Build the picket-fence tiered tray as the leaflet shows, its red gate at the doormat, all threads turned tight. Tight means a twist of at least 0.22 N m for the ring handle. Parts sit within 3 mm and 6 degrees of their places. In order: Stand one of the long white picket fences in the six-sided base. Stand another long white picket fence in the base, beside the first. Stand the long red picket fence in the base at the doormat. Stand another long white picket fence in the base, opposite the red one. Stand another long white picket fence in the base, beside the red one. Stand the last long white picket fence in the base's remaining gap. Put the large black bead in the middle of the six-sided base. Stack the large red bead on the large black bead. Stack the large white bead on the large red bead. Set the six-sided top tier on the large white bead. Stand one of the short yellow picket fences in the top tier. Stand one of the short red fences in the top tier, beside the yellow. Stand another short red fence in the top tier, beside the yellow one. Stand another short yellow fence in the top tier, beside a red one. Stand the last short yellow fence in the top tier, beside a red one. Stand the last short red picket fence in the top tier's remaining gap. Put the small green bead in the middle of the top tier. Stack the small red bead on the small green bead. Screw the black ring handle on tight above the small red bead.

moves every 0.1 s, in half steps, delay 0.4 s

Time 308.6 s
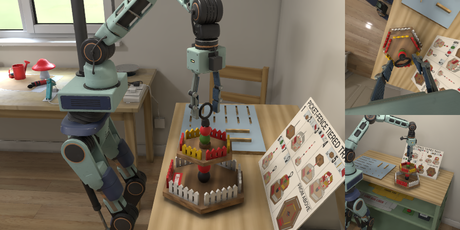C524 R521604487500600500581500558065e487520567

R500500500500410500500
R500500500500408500500
R498500500500408500500
R500500500498408500500
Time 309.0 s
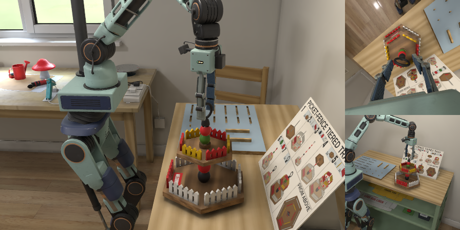C524 R521603487500600499535501594065e483517565

R500498500498410500500
R500500502500408500500
R500500500500408500500
R500500498500410500500
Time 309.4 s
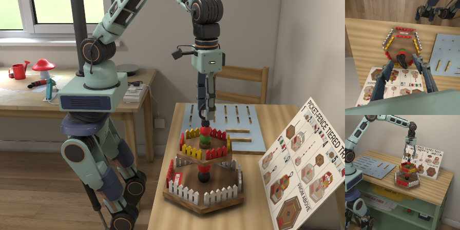C524 R521604487500600500467500594065e479515562

R500500500500408500500
R500500500500410500500
R500500500500410500500
R500500500500408500500
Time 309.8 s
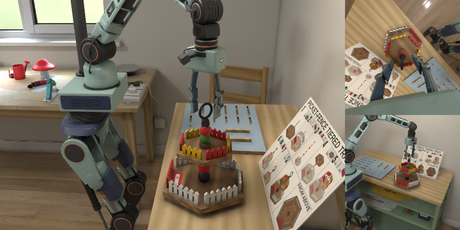C524 R521604487500600500414500552065e475513559

R500500500500408500500
R500498500498408500500
R500500500498408500500
R500500502500408500500
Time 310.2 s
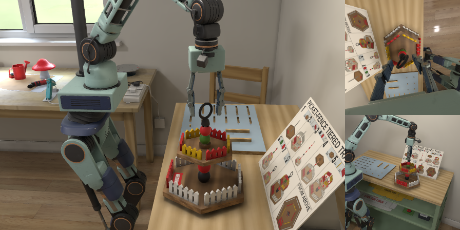C524 R521604487500600500401500486065e472512556

R500500500500408500500
R500500500500410500500
R500500502500408500500
R500500500500408500500
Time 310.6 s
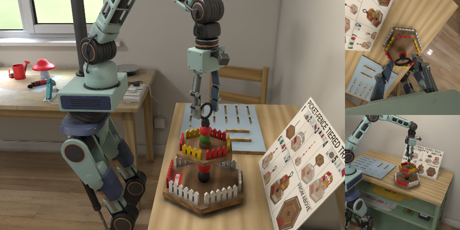C524 R521603487499600500433499426065e469511554

R500500500500408500500
R500500500500408500500
R500500500498408500500
R498500500498408500500
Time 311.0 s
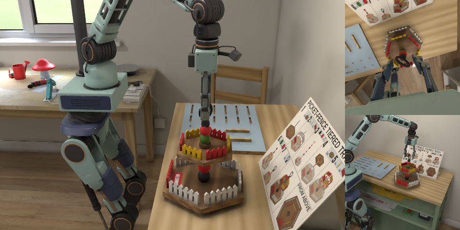C524 R521603487499600500495500400065e466511551

R500500500500406500500
R500500500500408500500
R500500500500408500500
R500500500500410498500
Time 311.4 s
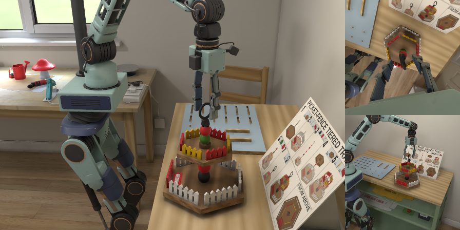C524 R521603487499600500560500420065e463511548

R500500500500410498500
R500500500500410500500
R500500500498420500500
R500500500498436500500
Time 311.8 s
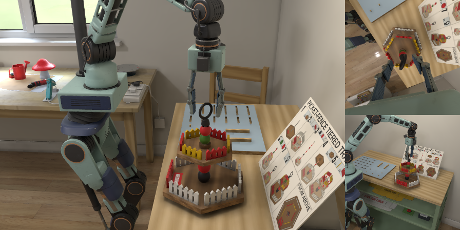C524 R521604487499600499595501470065e460511546

R500500500500460500500
R500500500502482500500
hold
R500500500500500500500
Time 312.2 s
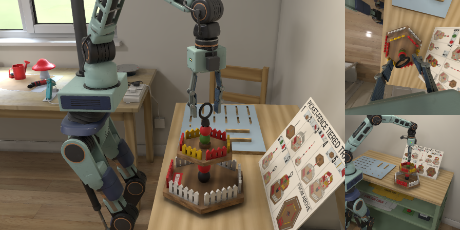C524 R521603487500600499591501542065e457511543

hold
hold
R500500500500500500476
R500500500500498500500
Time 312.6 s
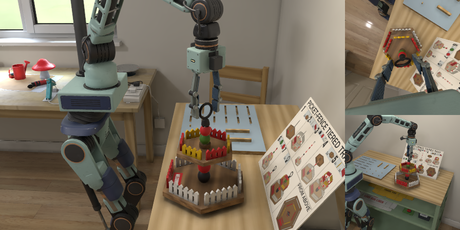C524 R521603487500600500581500558065e456511542

R500500498500502500500
R500500498500520500500
R500500498500544500500
R500500500500568500500
R500500498500584500500
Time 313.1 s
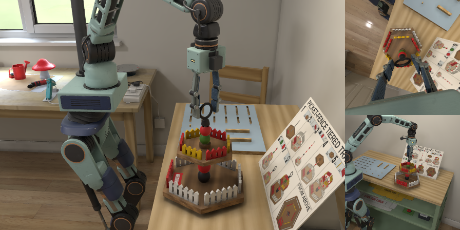C524 R521603487500600500581500559054e456511542

R500500498500592500500
R500500500500592500500
R500500500500594500500
R500500500500592498500
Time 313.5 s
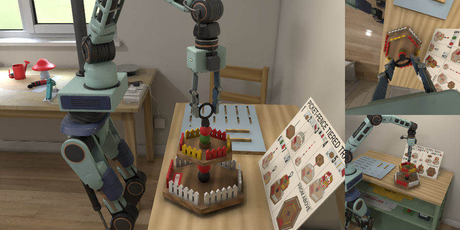C524 R521603487500600499595500531052e458511543

R498500500500592498500
R498500500500592500500
R500500500502594500500
R500500500502594500500
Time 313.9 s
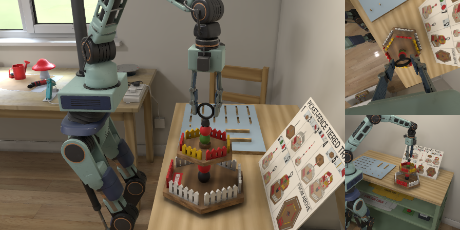C524 R521603487500600499593500463052e461511546

R498500500500592500500
R500500500502592500500
R500500500502592500500
R500500502502594500500
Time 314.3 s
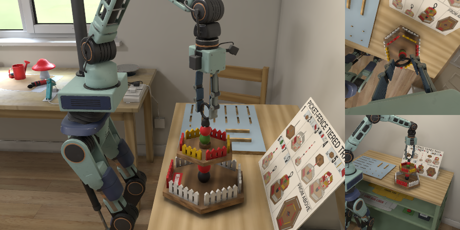C524 R522603487500600499548500412052e463511549

R500500502502592500500
R500500502502592500500
R500500502502592498500
R500500502500594498500
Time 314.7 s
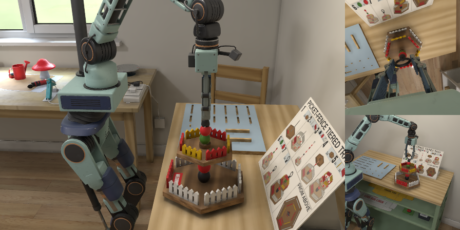C524 R522603487500600499480499402052e466511552

R502500502500592498500
R502500502502594498500
R502500500502592500500
R502500500500594500500
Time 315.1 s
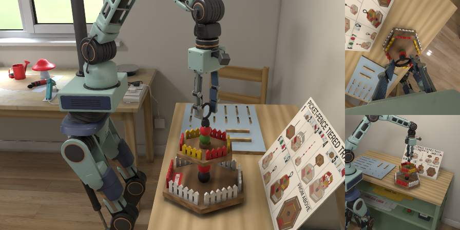C524 R522603486499600498422499438052e469511554

R502500500500592500500
R502500500500594500500
R502500500500592498500
R502500500500592498500
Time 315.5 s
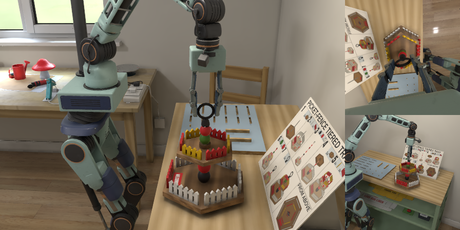C524 R521604486498600499400498503052e473512557

R502500500500590500500
R502500500500592500500
R502500500502594500500
R502500500502592498500
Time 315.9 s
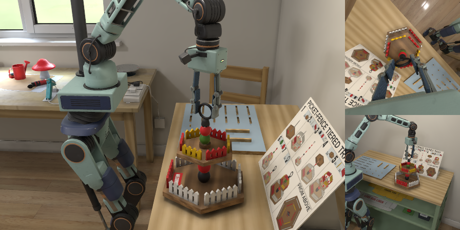C524 R521604486498600500426499567052e476514559

R500500500502592498500
R500500498502594500500
R500500498502594500500
R500500498500594500500
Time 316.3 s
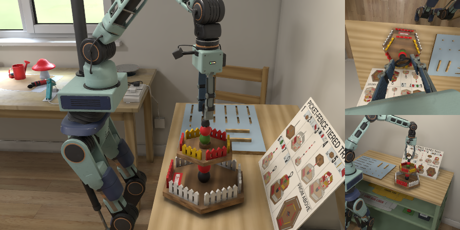C524 R521604487498600500485499599052e480516561

R498500500500582498500
R498500498500562498513
R498500498500538498500
R498500498500516500500
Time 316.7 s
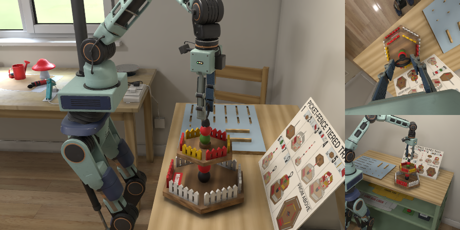C524 R521604487499600501552499585052e484518564

hold
R500502502
R500502502500484500500
R500500500500458500500
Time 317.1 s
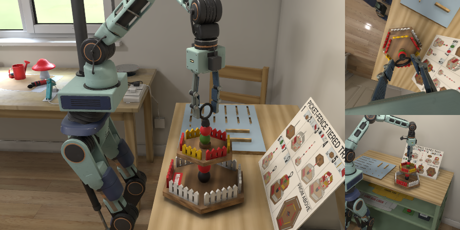C524 R521603487501600500586499552061e486519566

R500500500500434500500
R500500500500418500500
R500500500500410500500
R500500500500406500500
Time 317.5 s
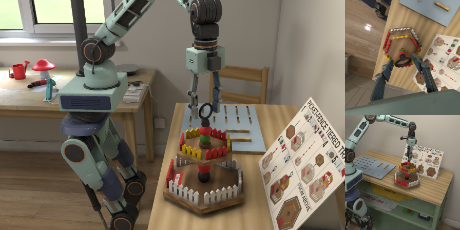C524 R521604487501600500584500554065e486519566

R500500500498408500500
R500498500498410500500
R500500500500408500500
R500500498500408500500
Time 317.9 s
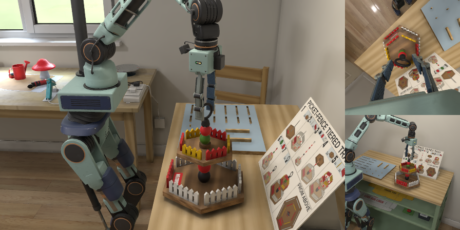C524 R521604487500600501541499591065e482517564

R500500500500408500500
R500500502500408500500
R500500500500408500500
R500498500500408500500
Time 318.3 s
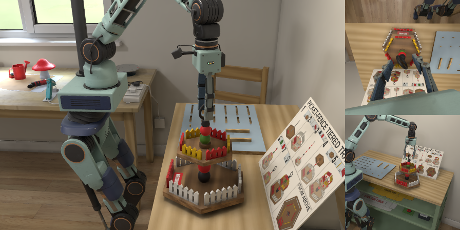C524 R521604487499600500474499596065e478515561

R500498500498408500500
R500500500498406500500
R500500500500408500500
R500500500500408500500
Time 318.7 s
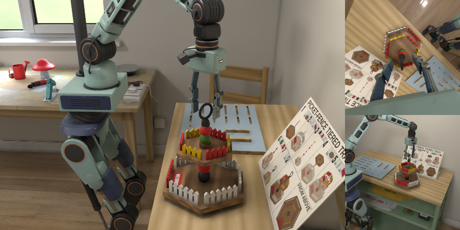C524 R521604487499600500418499557065e475513558

R500500500500410500500
R500500502500408500500
R500500500498408500500
R498500500498408500500
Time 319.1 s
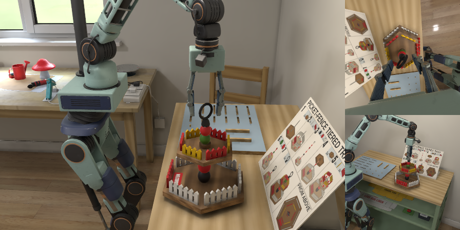C524 R521604487499600499400499491065e471512556

R498500500500410500500
R500500500500408500500
R500500500500408500500
R500500500500408500500
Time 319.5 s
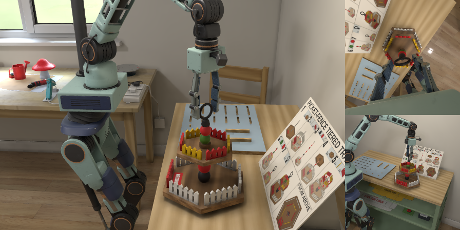C524 R521604487499600499429499430065e468511554

R500500500500408500500
R500502500498408500500
R500500502498410500500
R500500500500408500500
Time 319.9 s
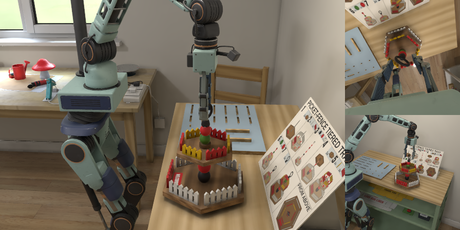C524 R521604487500600499490499401065e465510551

R500500500500408500500
R500500500500408500500
R500500500500408500500
R500500500500408500500
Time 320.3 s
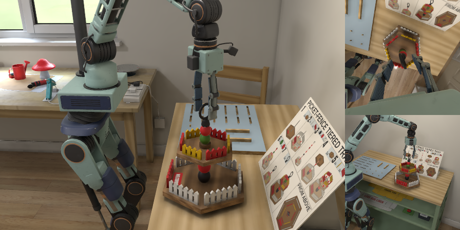C524 R521604487501600499555499417065e462510549

R500500500498408500500
R500500500498410498500
R500500500500422498500
R500500500500436500500
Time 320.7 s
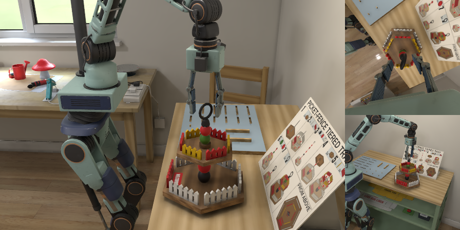C524 R521604487501600500596499472065e459510545

R500500500500458500500
R500500500500478500500
hold
hold
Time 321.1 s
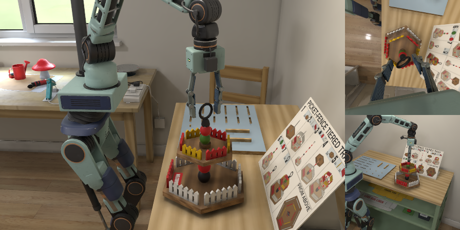C524 R521604487501600500593499536065e456511542

hold
R502500500500496500500
R502500498500486500500
R502500498500484500476
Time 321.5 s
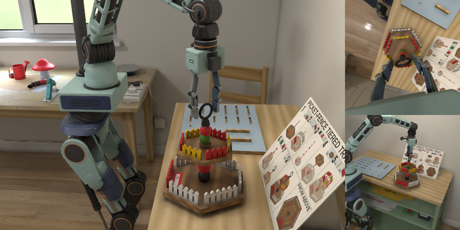C524 R521604487501600501584499555065e455511541

hold
hold
R500500500
hold
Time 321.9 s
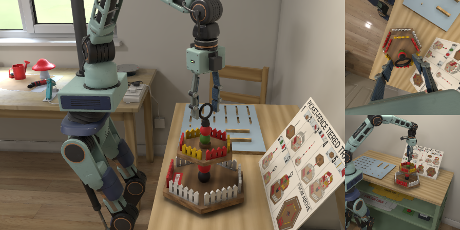C524 R521604487500600501580499560065e456512541

hold
R500500500500510500500
R500500500500530500500
R500500500500554500500
